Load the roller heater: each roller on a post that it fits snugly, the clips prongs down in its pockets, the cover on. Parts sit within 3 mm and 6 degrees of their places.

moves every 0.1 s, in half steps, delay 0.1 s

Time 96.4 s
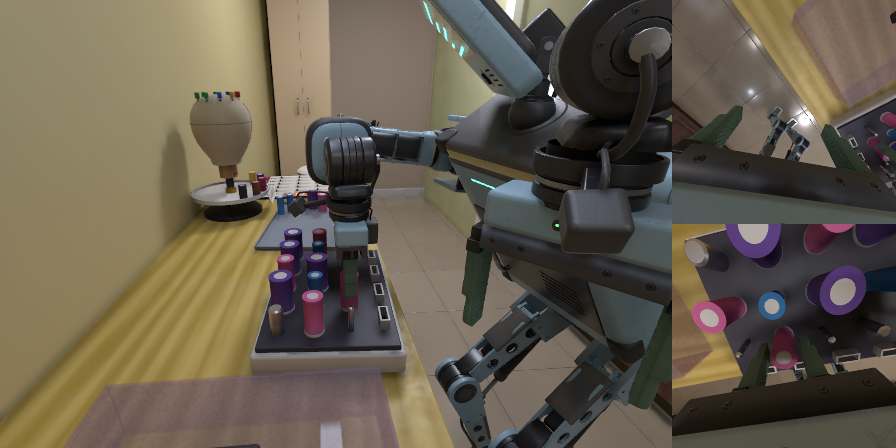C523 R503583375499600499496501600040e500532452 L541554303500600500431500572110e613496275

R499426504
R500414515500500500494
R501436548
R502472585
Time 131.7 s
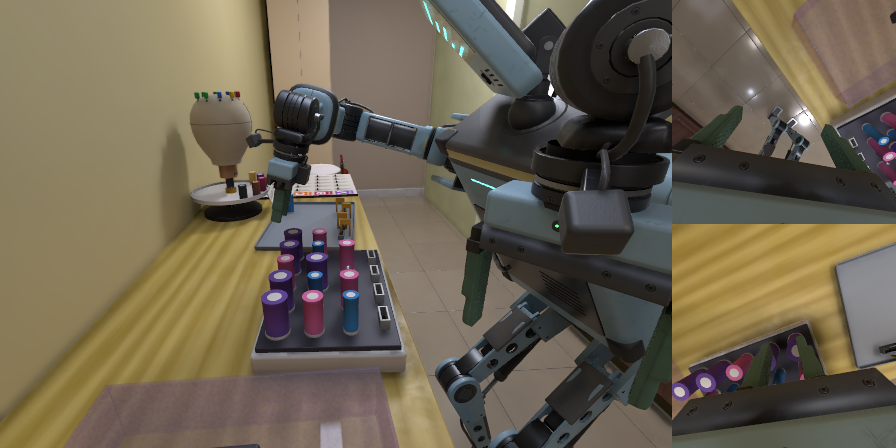C523 R467567421476597502515501599034e504525489 L541554303500600500431500572110e613497274

R490508608501502491500
R492508606500500494500
R490508608500500494500
R490508608499500492500
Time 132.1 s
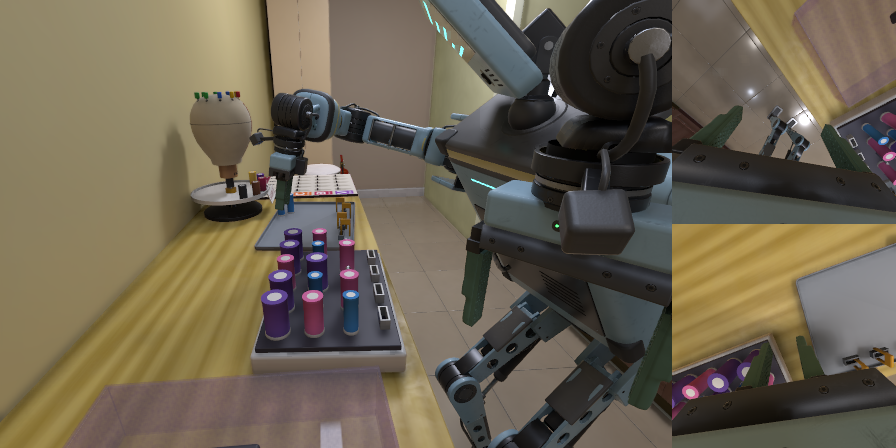C523 R466569446482598503516500599034e512530508 L541554303500600500431500572110e613497274

R490510608499500492500e544512559
R490510608500500494500e545512555
R490508608500500494500e542512547
R490508608499500492500e541512542
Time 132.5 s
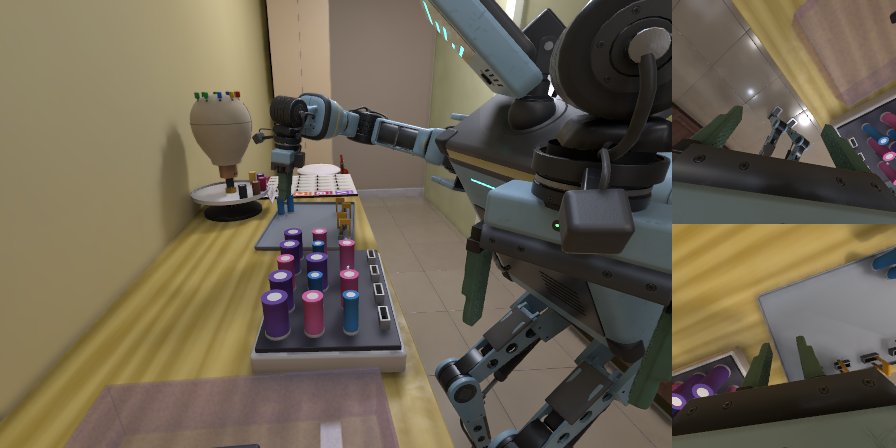C523 R464571470487599502516500599034e521533521 L541554303500600500431500572110e613497274

R490508606499500492500e536514535
R490508606500500494500e533512530
R489510609500500494500e529510524
R489508609500500494500e525508519
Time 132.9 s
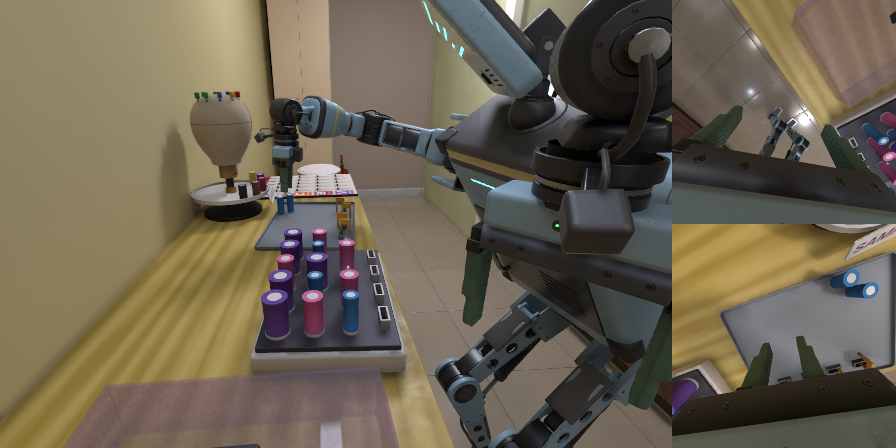C523 R461573494493600501516500599034e530536530 L541554303500600500431500572110e613497274

R490510608500500494500e519508515
R492510607500500494500e514506510
R491520604e506504506
R491532595501502497500e506506504
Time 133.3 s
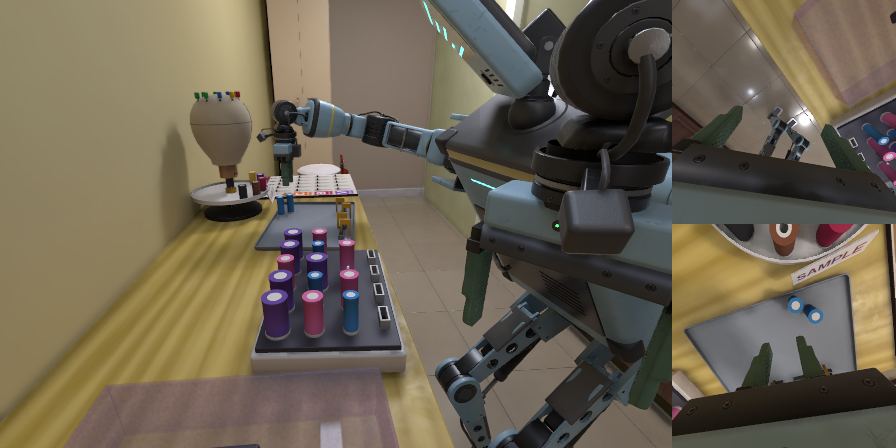C523 R460575518498600500515500599034e534537533 L541554303500600500431500572110e613497274

R493544563
R497548530
R499532509
R498514501
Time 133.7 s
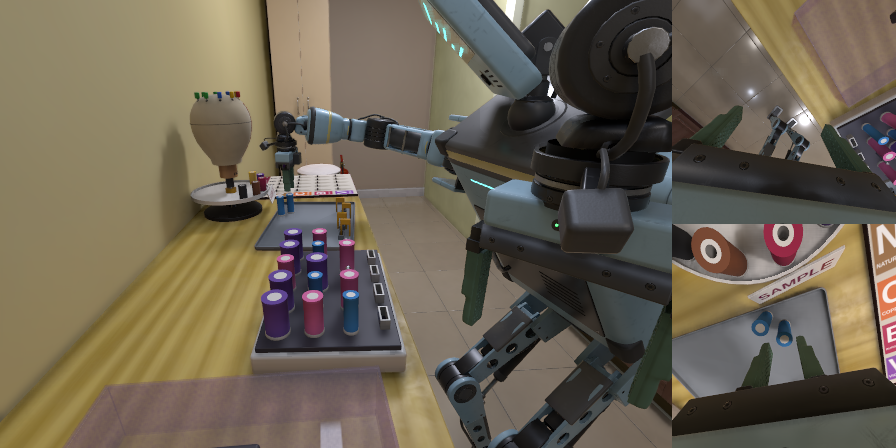C523 R459585530499600500516500599034e535540534 L541554303500600500431500572110e613497274

R499504498
hold
hold
hold
R500514500
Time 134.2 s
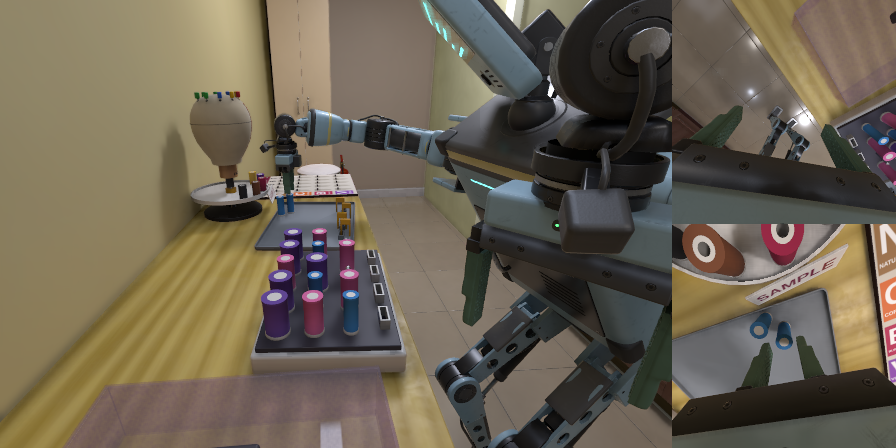C523 R458586530499600501516500599034e535540534 L541554303500600500431500572110e613497274

R500528500
R500534500
R501532502
R501524502
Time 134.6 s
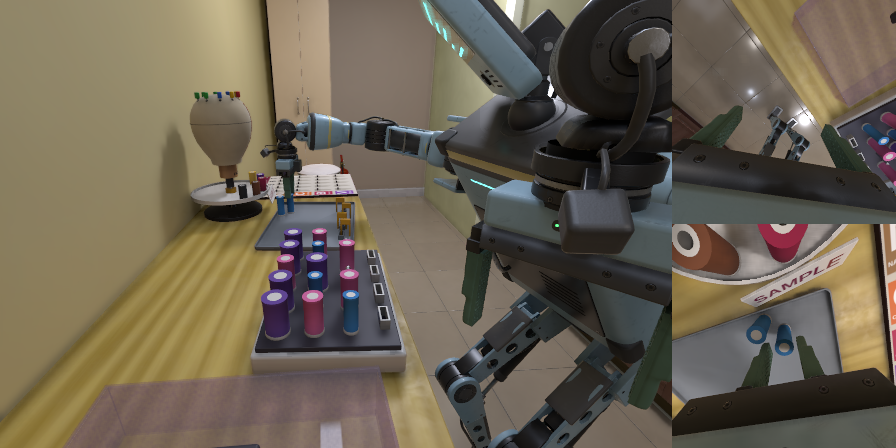C523 R458590530499600501516500599034e535541534 L541554303500600500431500572110e613497274

R500514500
R500508500
hold
hold
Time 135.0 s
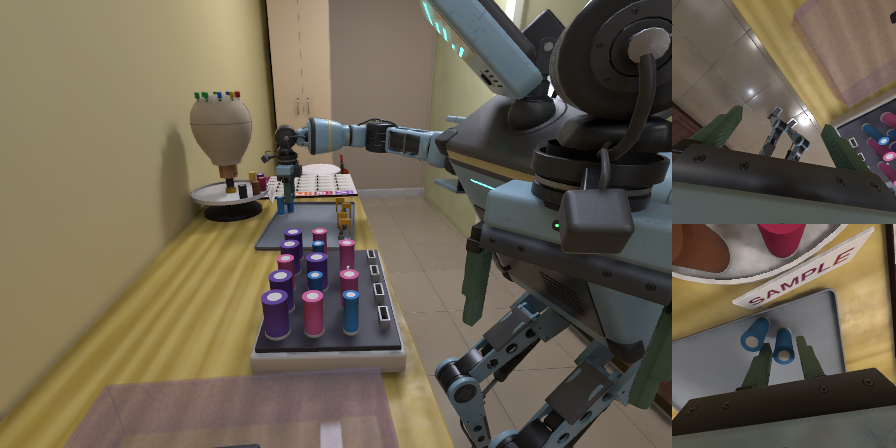C523 R458594530499600501516500599034e536542535 L541554303500600500431500572110e613497274

R500498500500500500486
hold
hold
hold
hold
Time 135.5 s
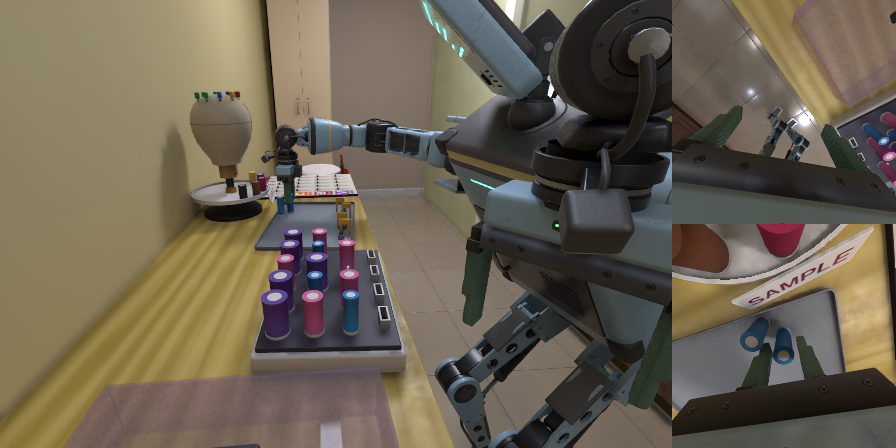C523 R458594530499600501516500599032e536542535 L541554303500600500431500572110e613497274

hold
R500496500
R500476500500500500496
R500450500
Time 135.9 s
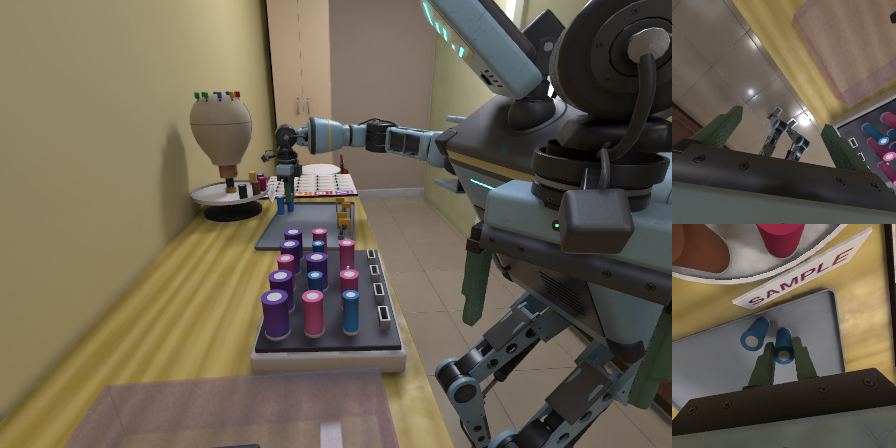C523 R459593530499600501516499599024e536542535 L541554303500600500431500572110e613497274

R500422500
R499402498
R505398488
R510404472499498498500e488466487
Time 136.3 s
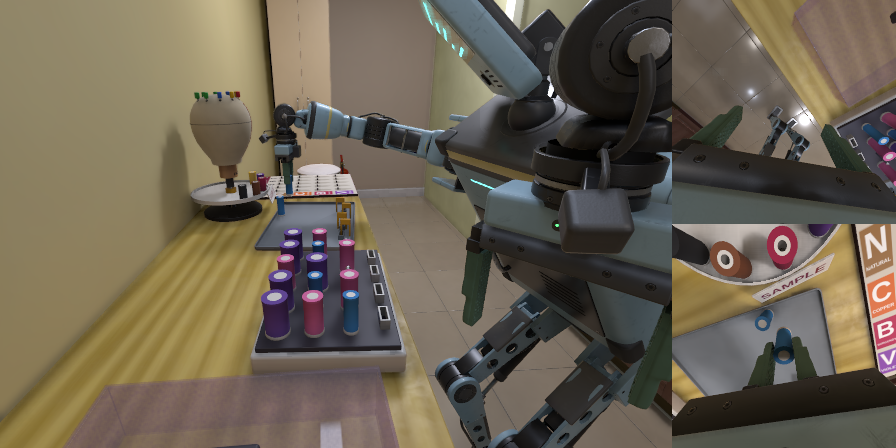C523 R459575530499600500516500599024e534539533 L541554303500600500431500572110e613497274

R518428444
R526456416500496500500
R532482404500496500500
R533494399499496498500
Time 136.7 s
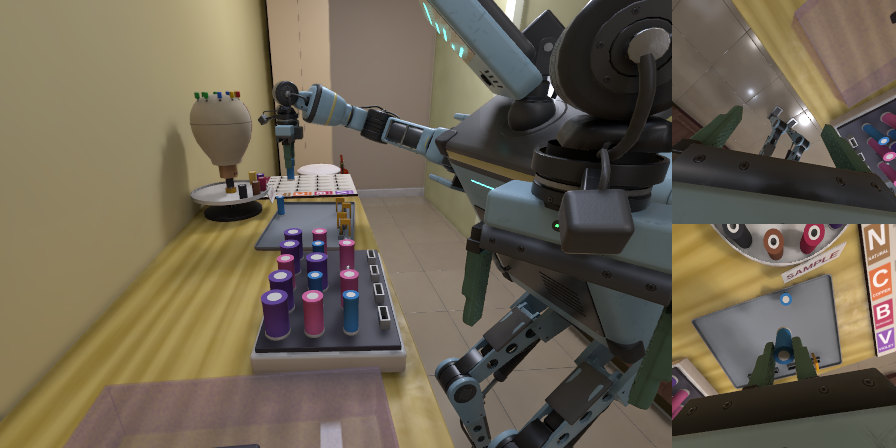C523 R463561515499600501514500599024e533534532 L541554303500600500431500572110e613497274

R532500397499496498500
R532502397500496500500
R534502397498496501500e486490488
R534502397497494499500e482488485
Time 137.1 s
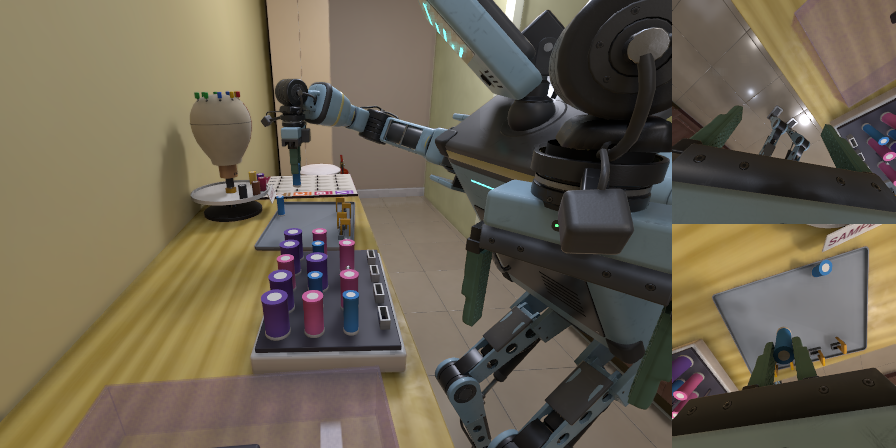C523 R470561493499600501511499599024e532534531 L541554303500600500431500572110e613497275

R532502397497494499500e474490477
R532504395497496499500e470488472
R532502397499496498500
R533500399499496498500
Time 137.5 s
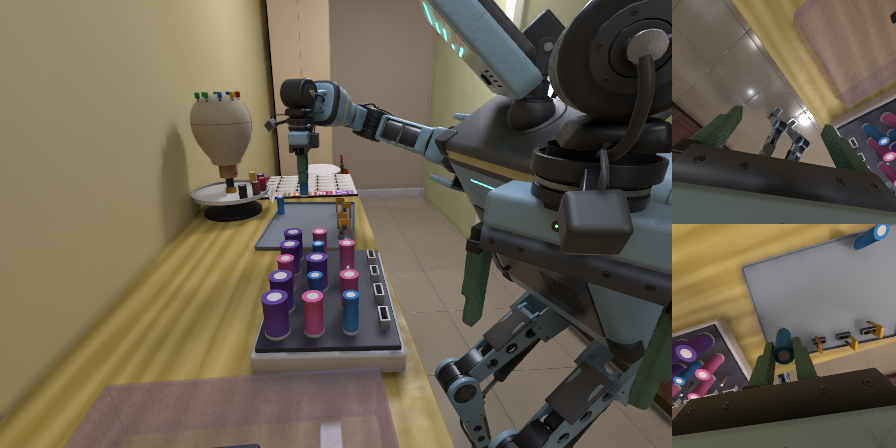C523 R477561470499600501507500600024e527531526 L541554303500600500431500572110e613497274

R534500397498494501500
R533500399498494501500
R533500399e461478443
R533500399500496500500e461476437
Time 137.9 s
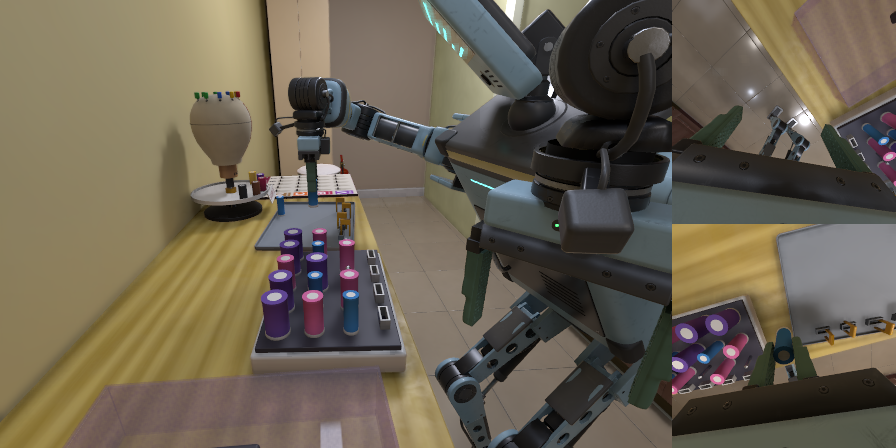C523 R485561448499600500504500600024e518528516 L541554303500600500431500572110e613497275

R533500399500494500500e461480431
R533500399e464482427
R533500399497496499500e468478420
R533500399497494499500
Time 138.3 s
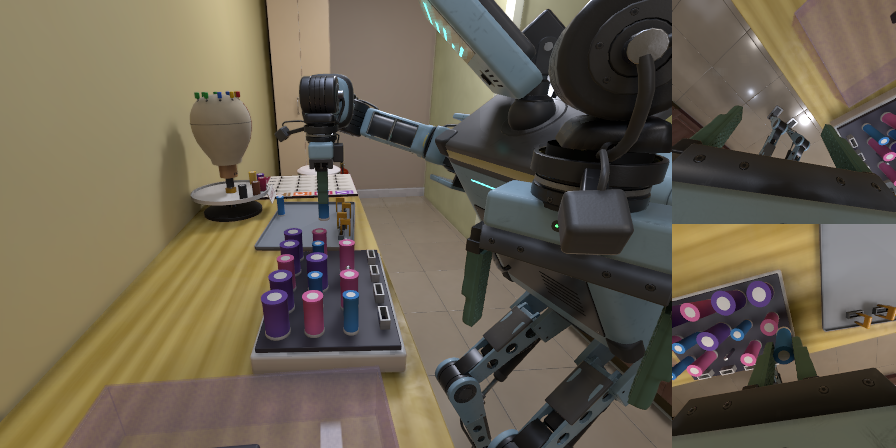C523 R492561425499600500500500600024e509523500 L541554303500600500431500572110e613497274

R531500400500494500500
R531502400500496500500
R531508400
R530516409498498501500e492492415
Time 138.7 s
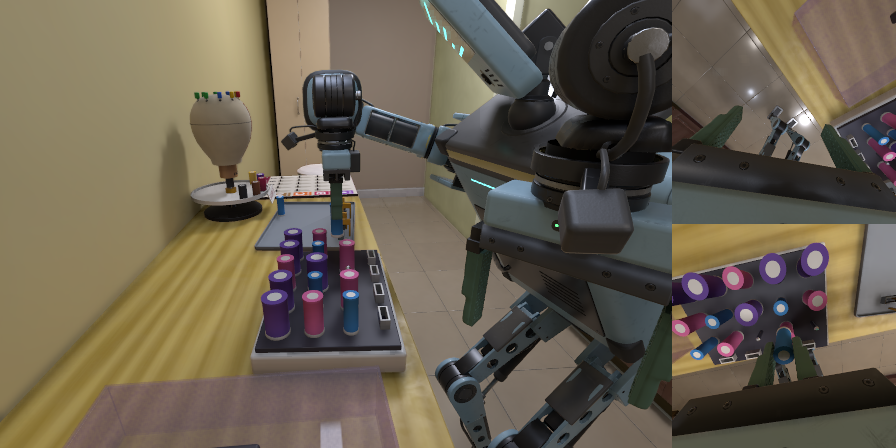C523 R499562402500600500497500600024e503520481 L541554303500600500431500572110e613497275

R522528436
R511536467
R503526489
R499514498
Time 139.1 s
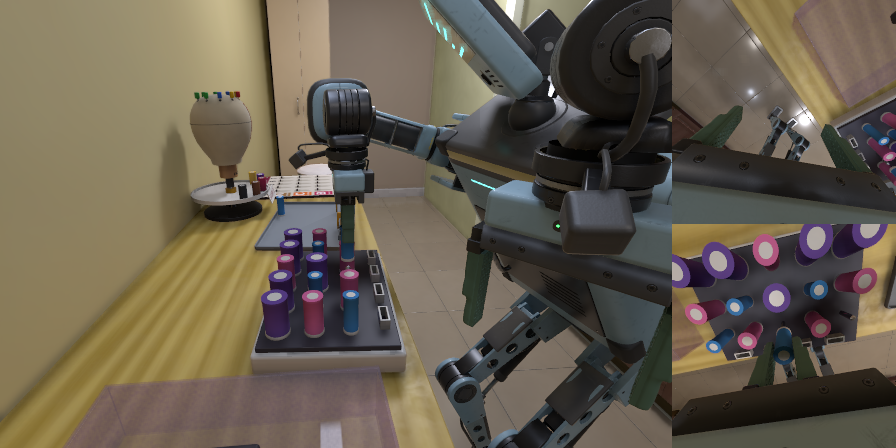C523 R503568390499600500496500600024e502520467 L541554303500600500431500572110e613497274

hold
hold
hold
R501506502
R501512502
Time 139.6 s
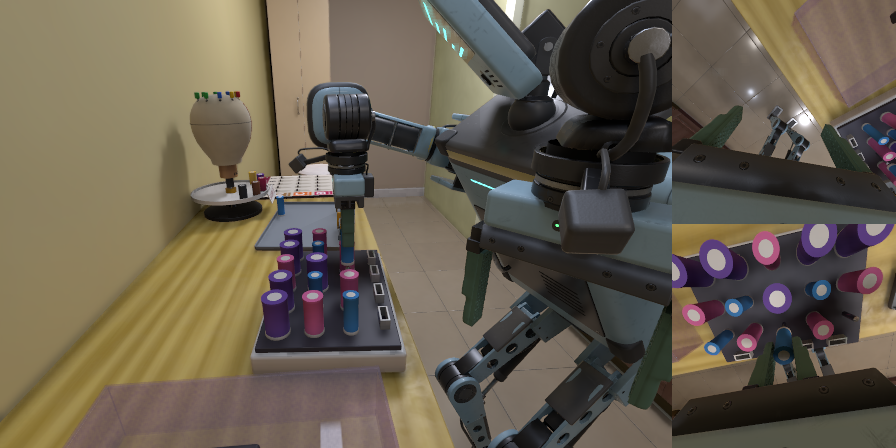C523 R503569390499600500496500600024e501521467 L541554303500600500431500572110e613497274

R500516500
R500518500
R500526500
R500536500
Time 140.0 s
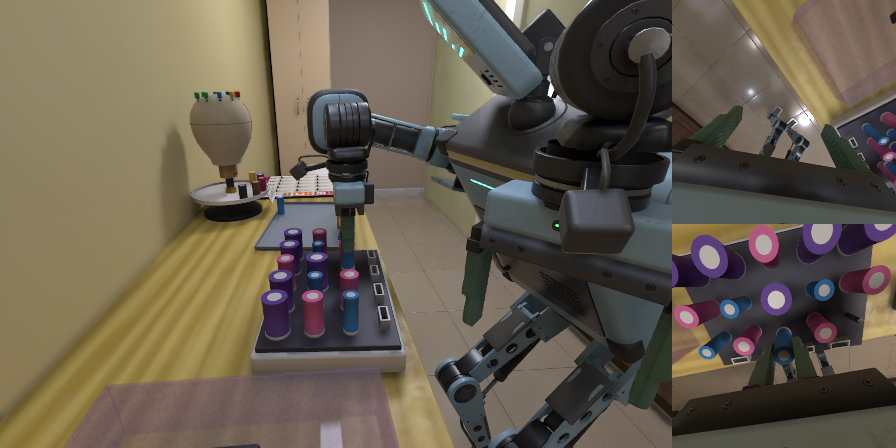C523 R503572390499600499496500600024e501523467 L541554303500600500431500572110e613497274

R498544501
R498548501
R500548500
R500544500
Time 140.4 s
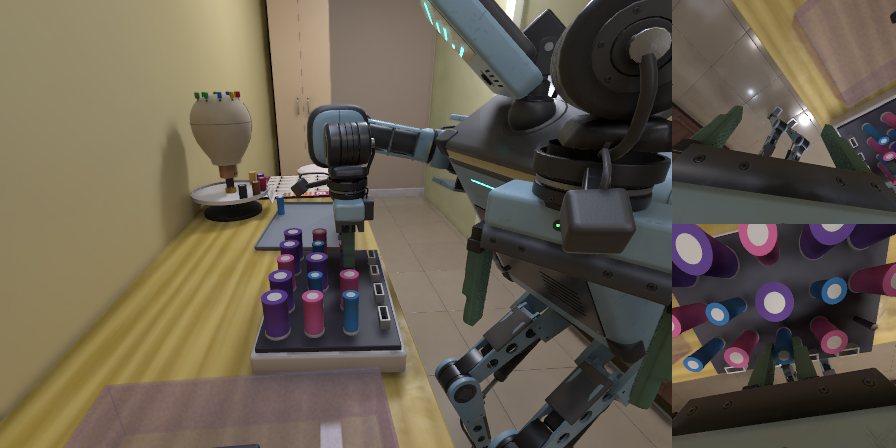C523 R503581390499600499496501600024e500527467 L541554303500600500431500572110e613497274

R498528501
R499522503
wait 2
R499522503500500500492
hold
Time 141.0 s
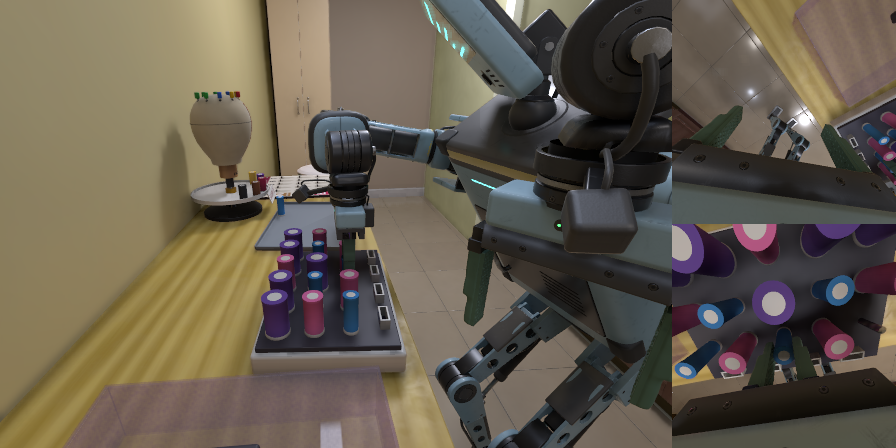C523 R503583390499600499496501600024e500529467 L541554303500600500431500572110e613497274

hold
R498528501
R498534501
Re498512501
hold
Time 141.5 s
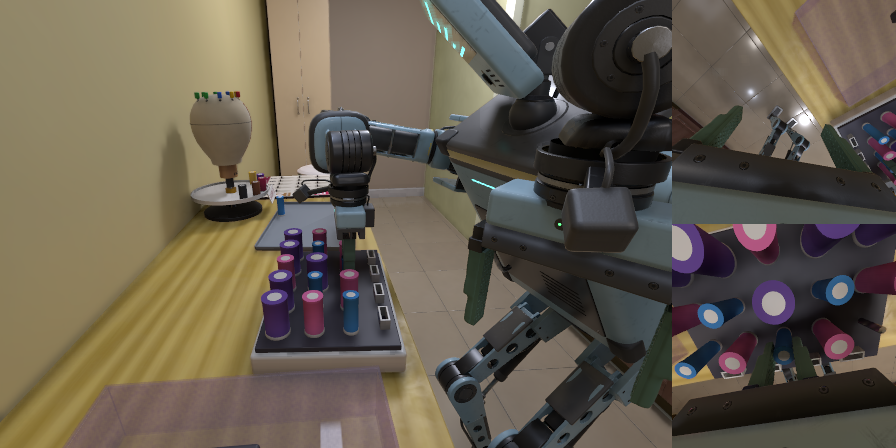C523 R503583390498600499496501600024e500529467 L541554303500600500431500572110e613497274

hold
R499520503
R499508503499500498510
R498506501
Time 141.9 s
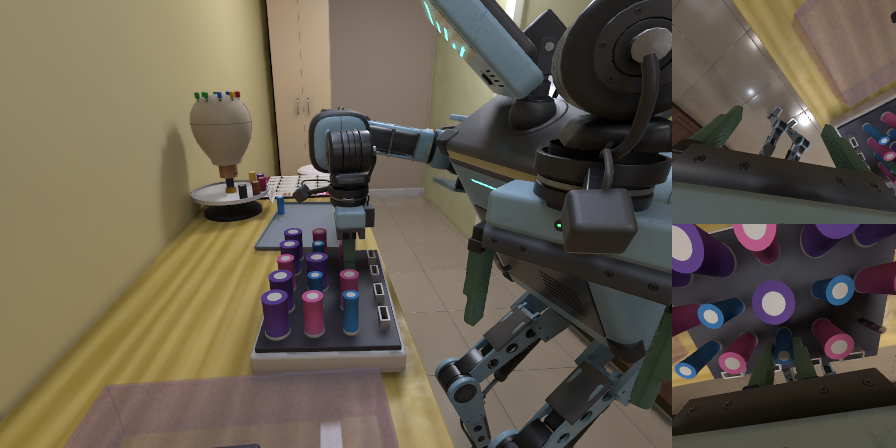C523 R503583390499600499496501600024e500528467 L541554303500600500431500572110e613497274

R498504501500500500500
hold
R502494499
R500474500
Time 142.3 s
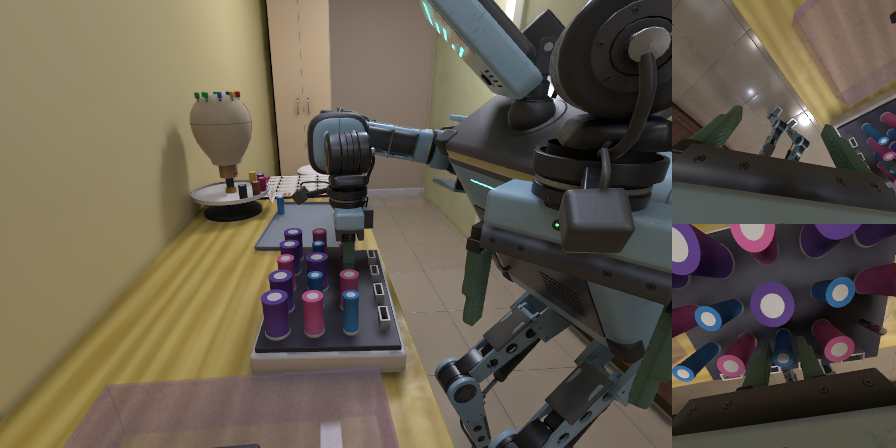C523 R503583390499600500496500600034e500529467 L541554303500600500431500572110e613497274

R498450501
R497426503e509460503
R496412514e513450508
R484438547
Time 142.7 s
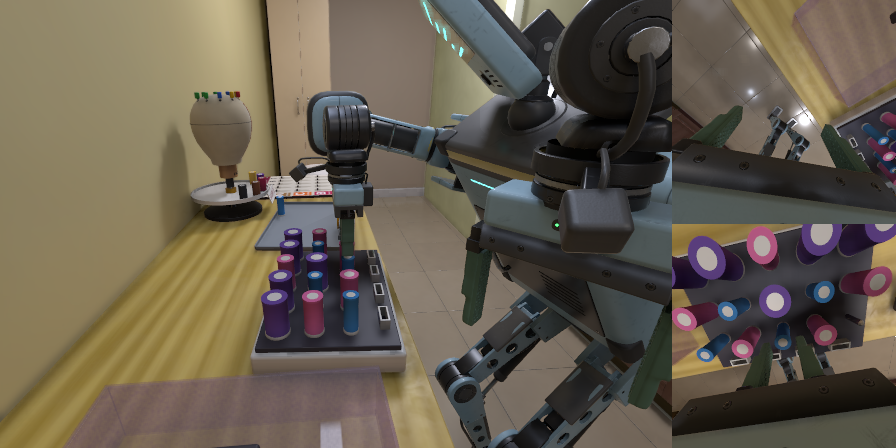C523 R503570391499600499496501600034e501524468 L541554303500600500431500572110e613497275

R467474582501502502500
R460500599
R460508599501504504500
R461510596502504506500e524510589
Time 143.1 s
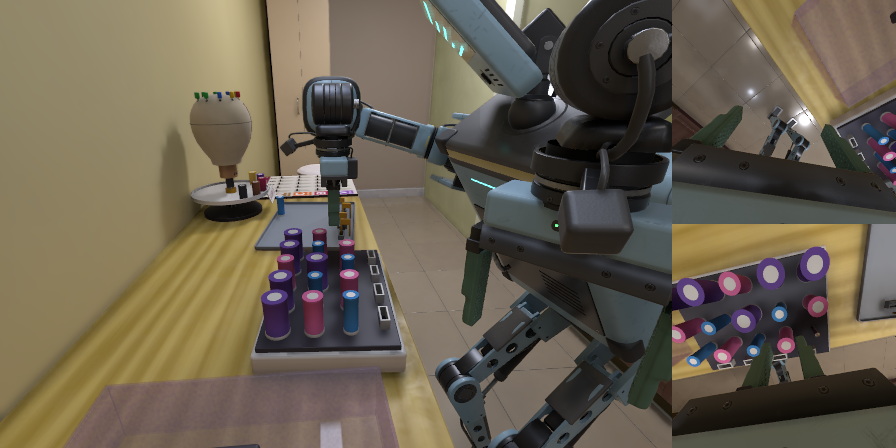C523 R496565409498600499497501600034e503521482 L541554303500600500431500572110e613497274

R462510598502504506500
R460508599501506504500
R458508599501506504500
R460510599501504504500
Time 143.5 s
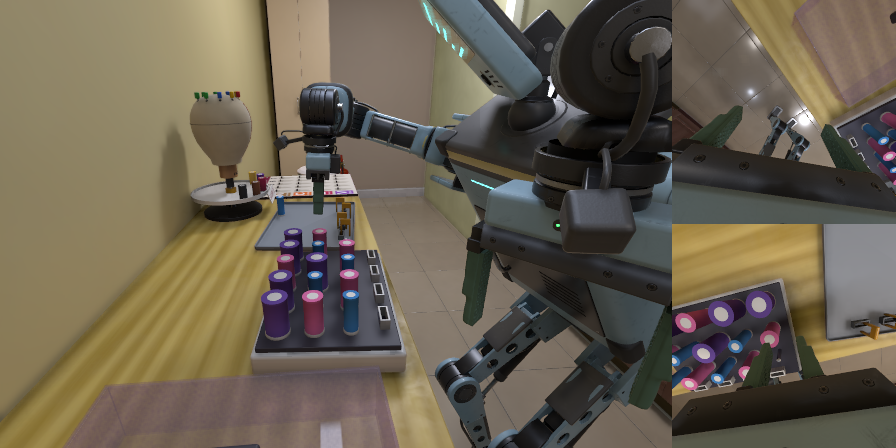C523 R487567431494600500501500600034e509525502 L541554303500600500431500572110e613497274

R462510598502504506500e541518569
R462510598502506506500e543516564
R461510596500506506500e543516556
R460510599
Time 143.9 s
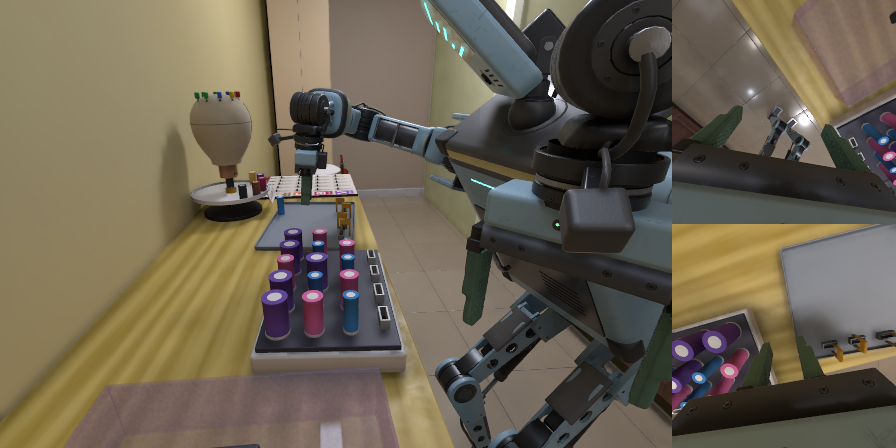C523 R479569453490600501505500600034e518530517 L541554303500600500431500572110e613497274

R460508599501504504500
R460510599502506506500
R460510599502506506500
R460508597502504506500
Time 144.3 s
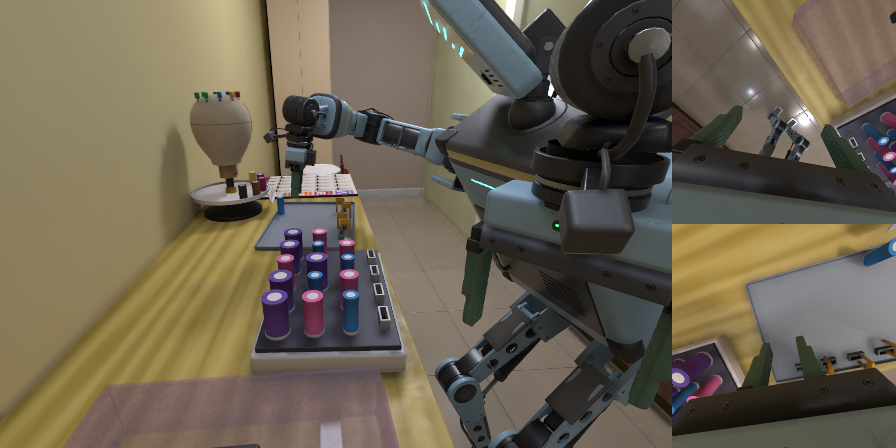C523 R470571475487599501509500600034e527534528 L541554303500600500431500572110e613497274

R460508597502504506500
R460510597500506506500e529502520
R461510596500506506500e524502517
R460508599502504506500
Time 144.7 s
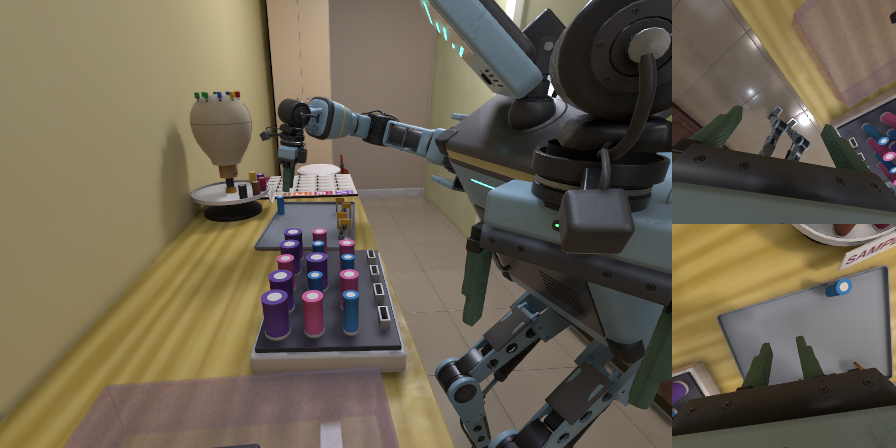C523 R461573497483599502512500599034e534537533 L541554303500600500431500572110e613497274

R460512599501504504500
R463520594501504504500
R467532586501504504500
R478542555
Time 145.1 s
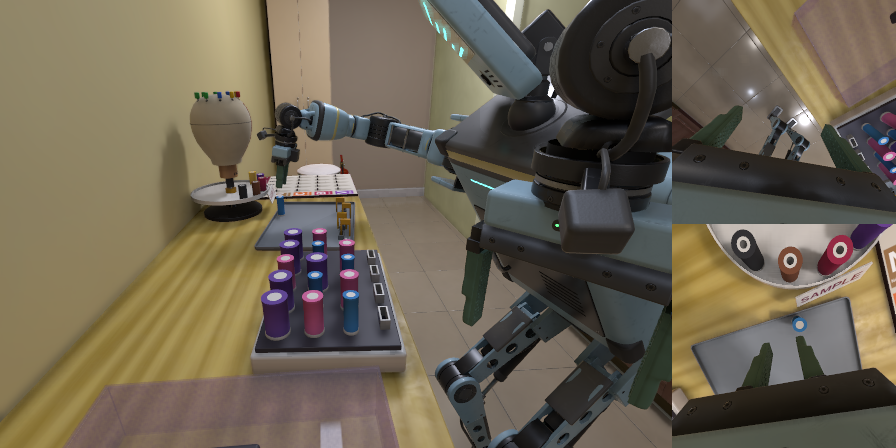C523 R453577518481598503515500599034e537538535 L541554303500600500431500572110e613497274

R489544525
R496530506
R498512501
hold
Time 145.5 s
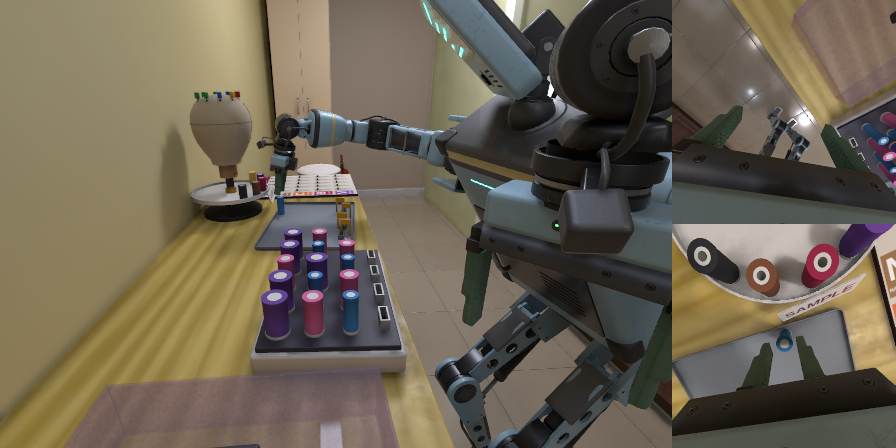C523 R450585524480598504516500599034e537540535 L541554303500600500431500572110e613497274

hold
R500514500
R500530500
R500536500
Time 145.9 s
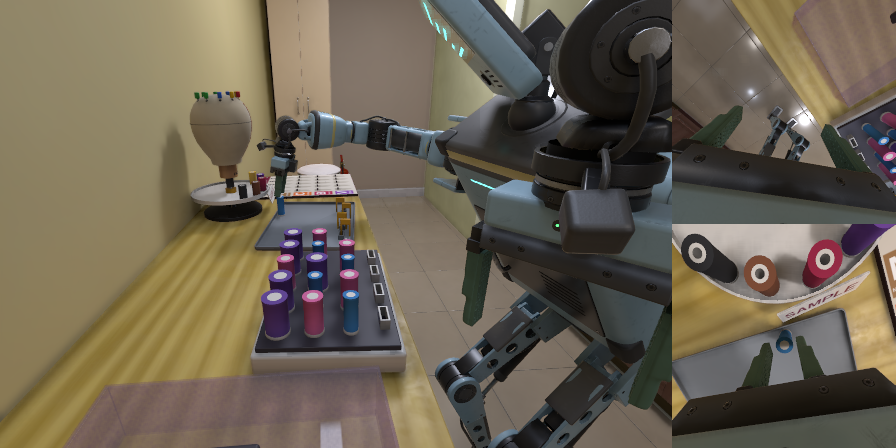C523 R451587524480598504516499599034e537541535 L541554303500600500431500572110e613497274

R500534500
R500526500
R500516500
R500508500
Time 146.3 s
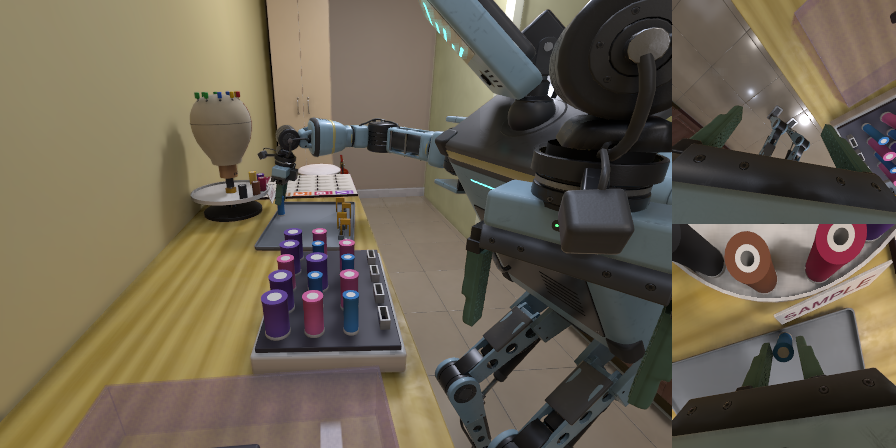C523 R450593524480598504516499599034e537542535 L541554303500600500431500572110e613497274

hold
hold
R500498500500500500487
hold
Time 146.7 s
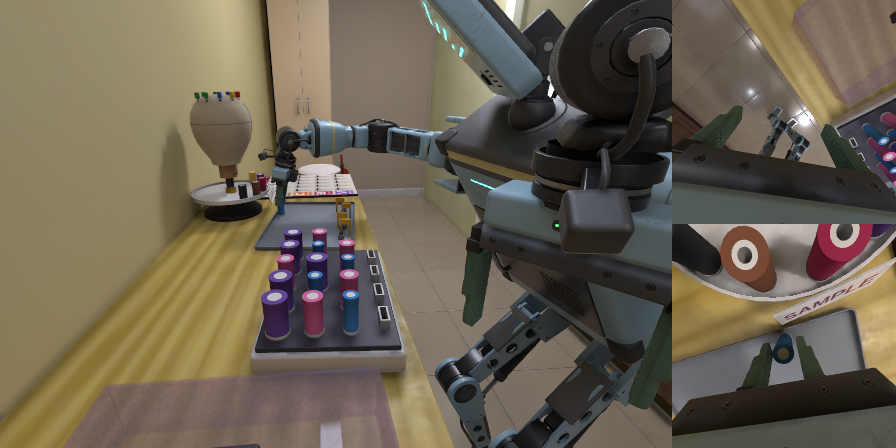C523 R450594524480598504516500599032e537543536 L541554303500600500431500572110e613497274

R500500500
hold
R500496500500500500496
R500476500
R501450497
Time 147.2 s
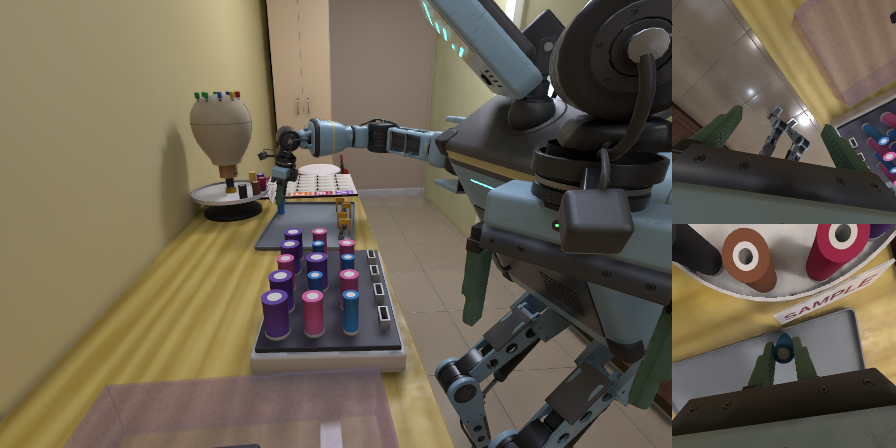C523 R450593524480598504516500599024e537543536 L541554303500600500431500572110e613497274

R502422493500498500500
R506404487e494472494
R511398475500496500500
R519406460500494500500
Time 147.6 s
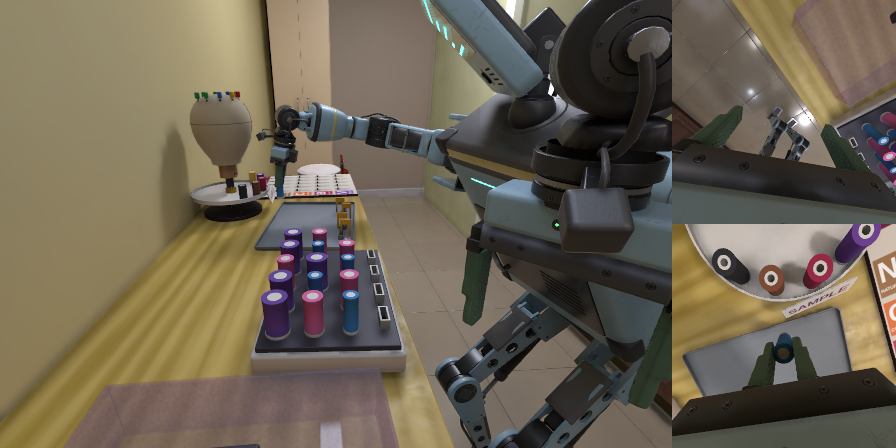C523 R451575522479598503515500599024e537539535 L541554303500600500431500572110e613496274

R531436440
R542460421500496500500
R547482411499494498500
R550494406499494498500
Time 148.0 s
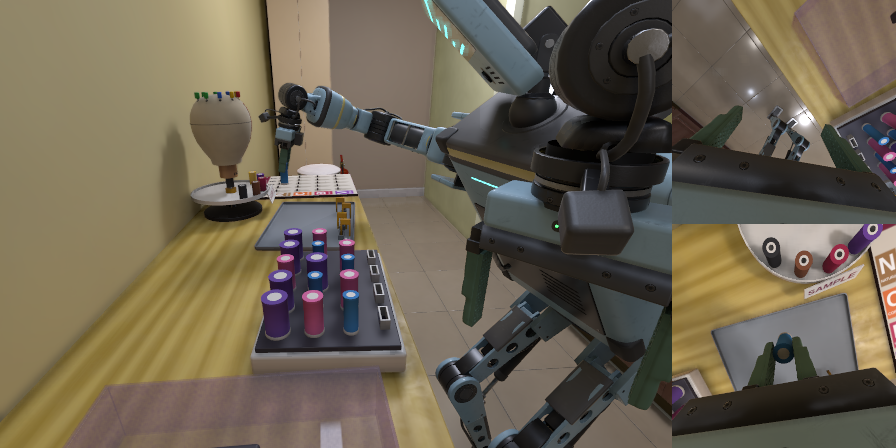C523 R459562507479598503511499599024e536536534 L541554303500600500431500572110e613496274

R549502404499494498500e496492495
R549502403497494499500e491490492
R549500403497494499500e486492490
R549502404e477488482
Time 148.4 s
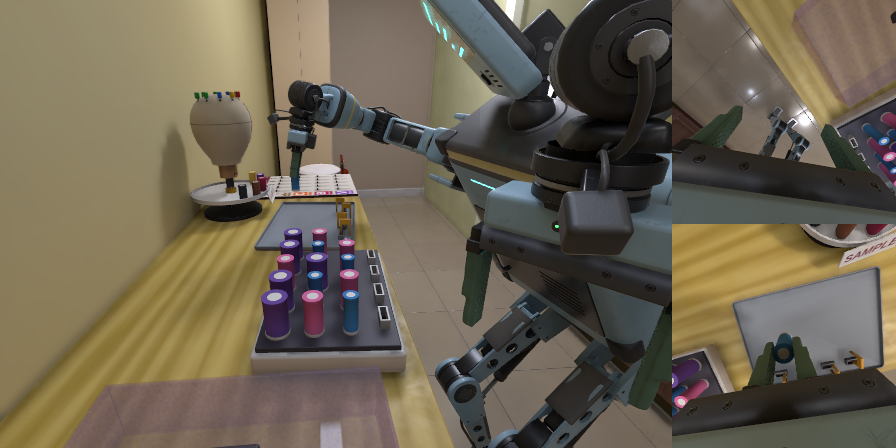C523 R470562486479598502506500600024e535534534 L541554303500600500431500572110e613497274

R549502403499496498500e475486481
R549502403500494500500e469486474
R549502404500494500500e464482467
R550500406497494499500e462478460
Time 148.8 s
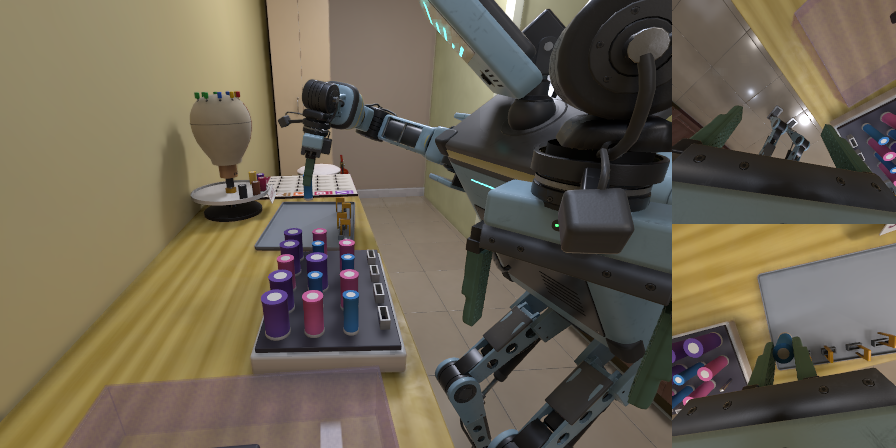C523 R481562465479598501503499600024e530531529 L541554303500600500431500572110e613497274

R549500404497494499500e458478455
R549500404499494498500e456474447
R547500405500494500500
R547502405500494500500
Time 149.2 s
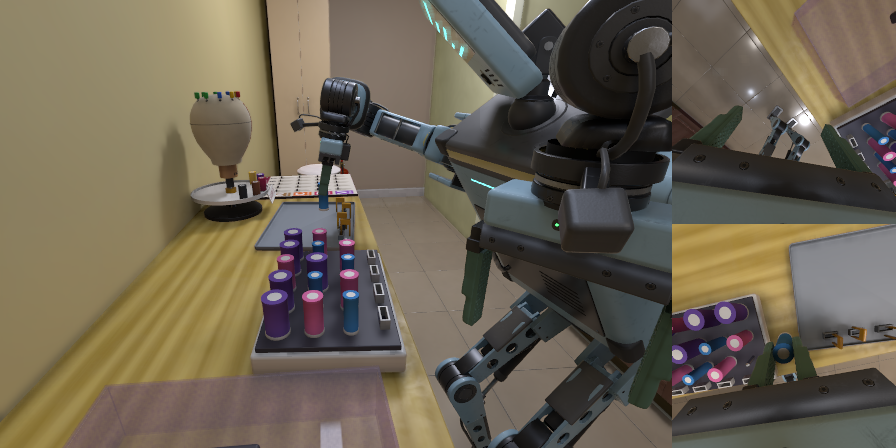C523 R491562443479598500498500600024e520526519 L541554303500600500431500572110e613497275

R546508408
R544516415497498499500e464480426
R532528442
R516536472
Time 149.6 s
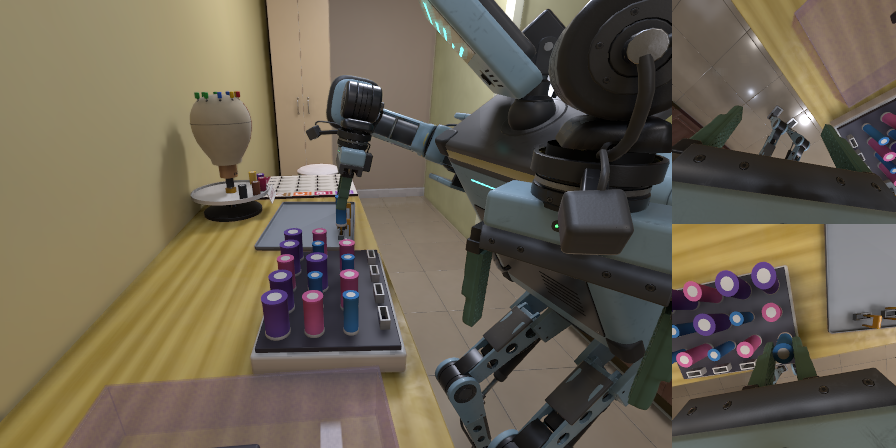C523 R501564424479598499496500600024e511521502 L541554302500600500431500572110e613497275

R507528489
R501514497
hold
hold
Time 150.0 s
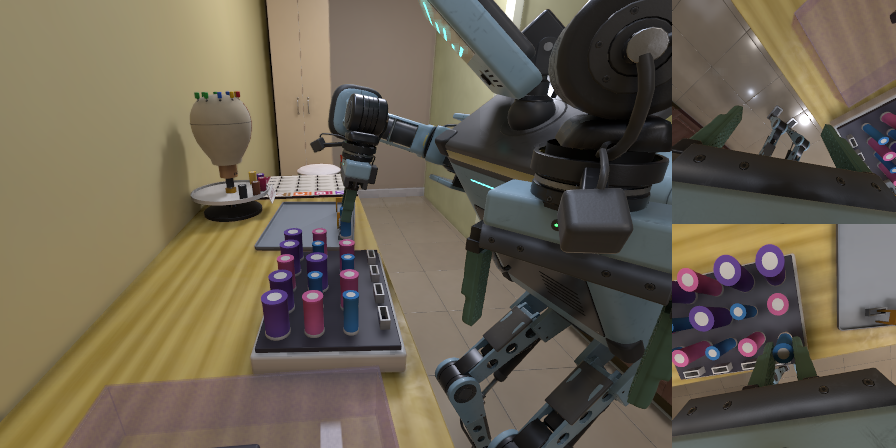C523 R503570421480598498496501600024e508523499 L541554303500600500431500572110e613497275

hold
R498506501
R500512500
R500518500502500499500
R500520500
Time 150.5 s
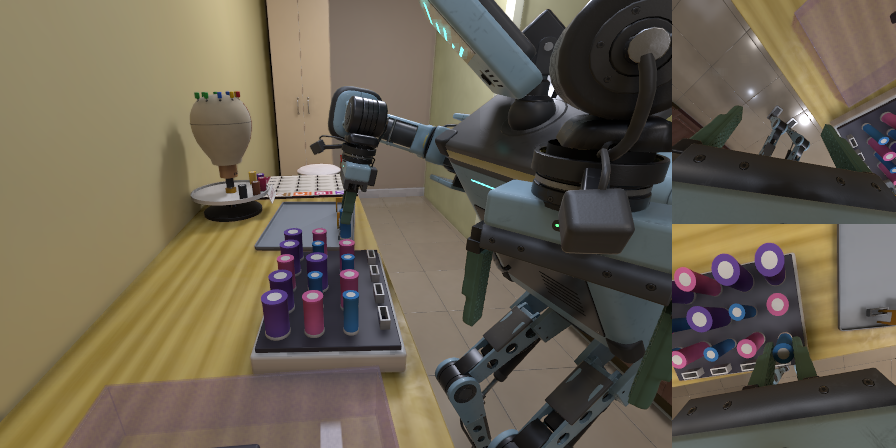C523 R503571421480598498496501600024e508524499 L541554303500600500431500572110e613497274

R500528500
R500536500
R500540500
R498540501
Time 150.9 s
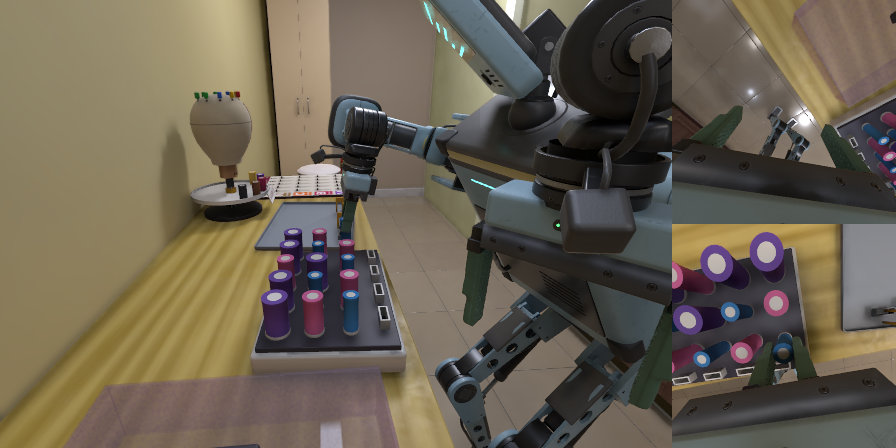C523 R503576421480598499496500600024e507526498 L541554303500600500431500572110e613497274

R498540501
R500534500e497512499
R500522500e499506503
R498520501499500498500e500504500
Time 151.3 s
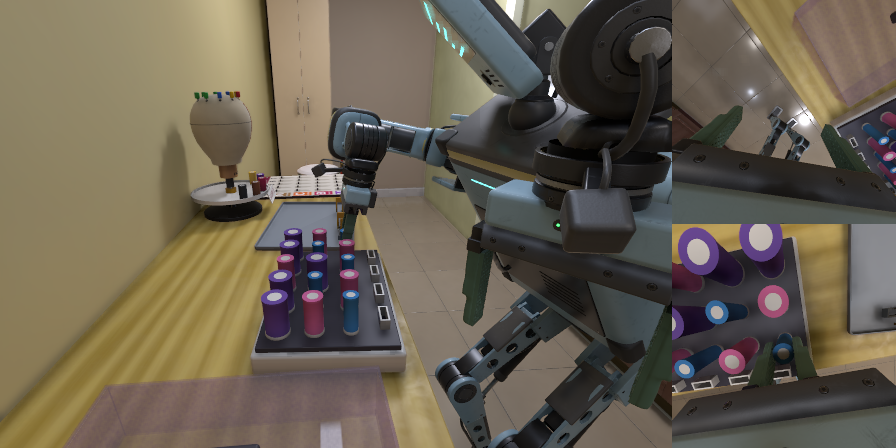C523 R503582421479598499496500600024e507529498 L541554303500600500431500572110e613497274

Re499508504
hold
hold
R498514501
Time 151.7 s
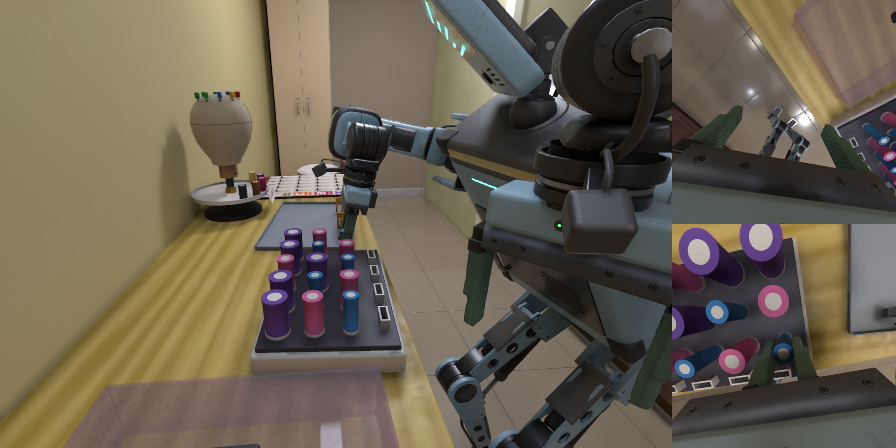C523 R503582421479598499496500600024e507529498 L541554303500600500431500572110e613497274

R498508501499500498510
R498506501499500498509
hold
hold
R502494499
